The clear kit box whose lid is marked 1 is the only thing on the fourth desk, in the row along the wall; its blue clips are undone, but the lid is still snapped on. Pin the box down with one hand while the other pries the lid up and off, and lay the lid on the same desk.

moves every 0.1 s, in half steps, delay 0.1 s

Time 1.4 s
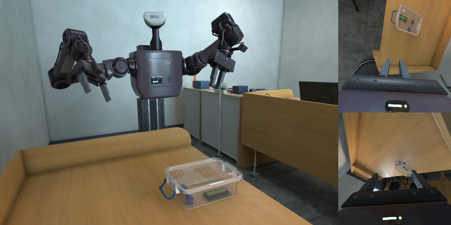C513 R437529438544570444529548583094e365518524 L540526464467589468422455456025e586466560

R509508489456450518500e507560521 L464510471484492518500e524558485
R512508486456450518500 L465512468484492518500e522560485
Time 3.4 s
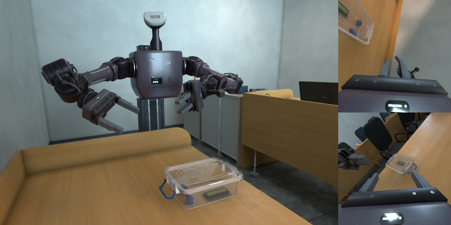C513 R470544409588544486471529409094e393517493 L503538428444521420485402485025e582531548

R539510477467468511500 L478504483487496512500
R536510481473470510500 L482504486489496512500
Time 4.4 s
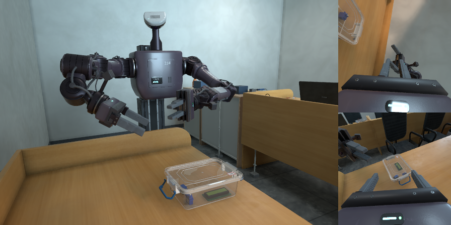C513 R480546401587550499499500400094e422501482 L497540422446507416496400494025e574539546

hold
L501496504
L501496506
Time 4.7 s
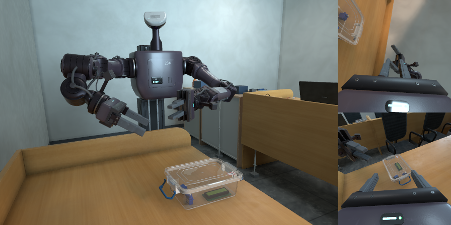C513 R480546401587550499499500400094e422501482 L497540423446507416496400494025e574539547

L503496506
hold
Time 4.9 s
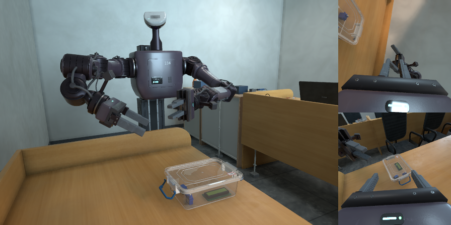C513 R480546401587550499499500400094e422501482 L497539423446507416496400494025e574539547

hold
hold
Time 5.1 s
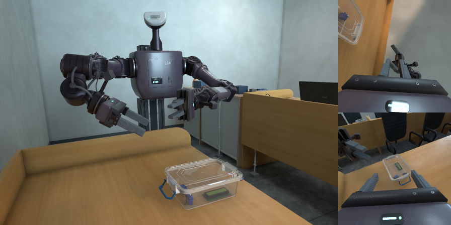C513 R480546401587550499499500400094e422501482 L498539423446507416496400494025e574539547

R501502508 L501502504
R501514508e502518500 L501514504e497512496
R501530506e502534500 L500530502e497528494
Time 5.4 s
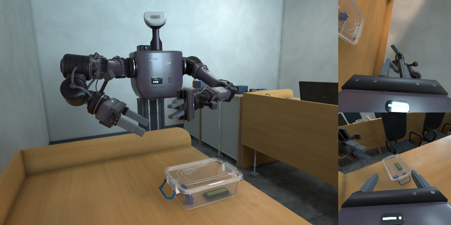C513 R480547401587550499499500400094e422503482 L498540423446507416496400494025e575540547

R501542506e506544499 L502542502e496540497
R501546506e508546499 L502546502e496542499
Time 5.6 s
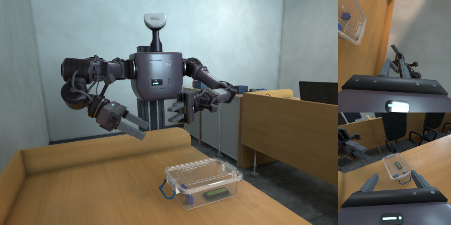C513 R480552401587550499499500400094e422507483 L498545423446507416496400494025e574544547

R501544508e506546499 L503544504e496542497
R501538508e506544499 L501538504e496540497
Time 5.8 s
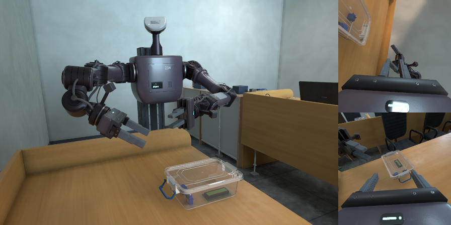C513 R480558401587550499499500400094e422512483 L498552423446507416496400494025e574549547

R501534506e508542499 L501534504e496538497
R503538506e508542499 L500536502e496538497
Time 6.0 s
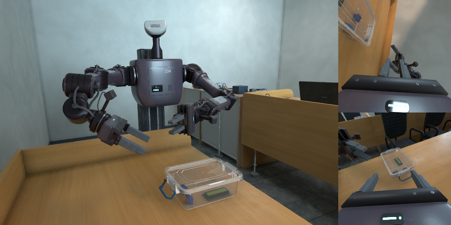C513 R480562401587550499499500400094e422517483 L498555423446507416496400494025e574554547

R503536506e506542499 L500536502e496538497
R501536508e506542499 L500536502e496538497
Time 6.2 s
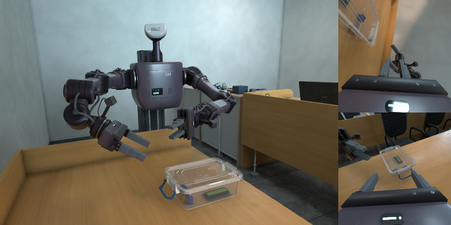C513 R480566401587550499499500400094e422521483 L498559423446507416496400494025e574558547

R501536508e506542499 L501536504e496538497
R501534506e508540499 L501534504e497538496
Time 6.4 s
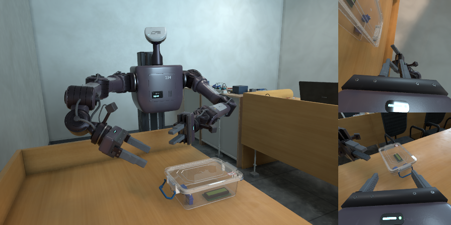C513 R480572401587550499499500400094e421526483 L497565423446507416496400494025e574562547

R501528506e508538499 L502530502e497536496
R501518506e506530499 L502518502e499528494
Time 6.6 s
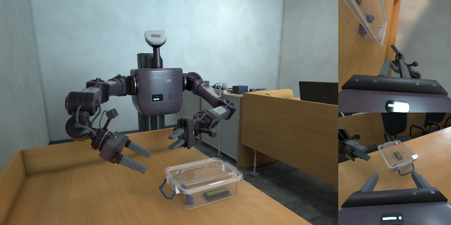C513 R480575401587550499499500400094e422530483 L497568423446507416496400494025e574567547

Re506514499
L501498504
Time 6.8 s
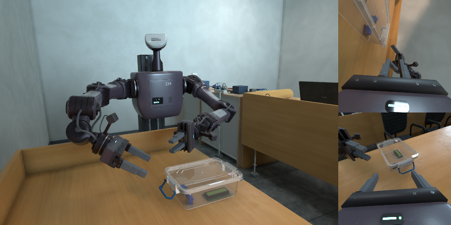C513 R480577401587550499499500400094e421531483 L498570423446507416496400494025e575568547

hold
hold
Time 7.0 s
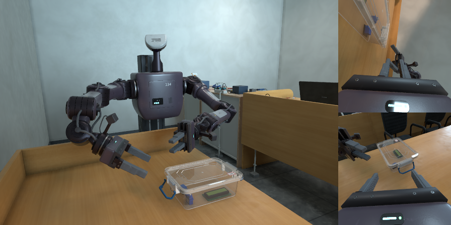C513 R480576401587550499499500400094e421531483 L498569423446507416496400494025e575568547

hold
L495514491
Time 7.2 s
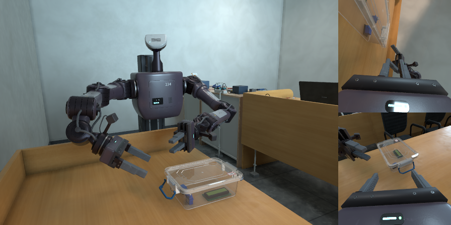C513 R480576401587550499499500400094e422531483 L498569423446507416496400494025e575568547

L487530478
L482542470
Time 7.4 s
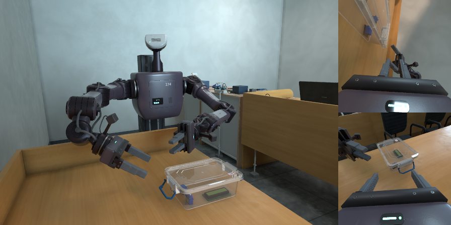C513 R480576401587550499499500400094e422531483 L497572421446507416496400494025e571569545

L483546466
L490536469
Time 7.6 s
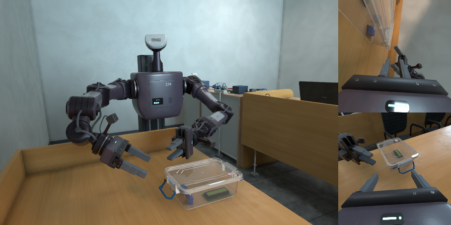C513 R480576401587550499499500400094e422531483 L494578416446507416496400494025e566570542

L497520474500502500500
L503508479
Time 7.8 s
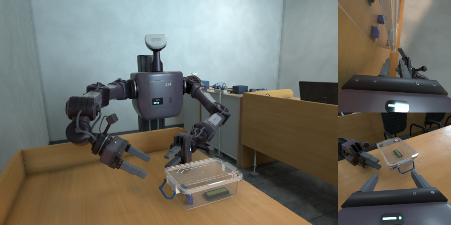C513 R480576401587550499499500400094e422531483 L493580413446507416496400494025e563569540

L508502483
L508500487
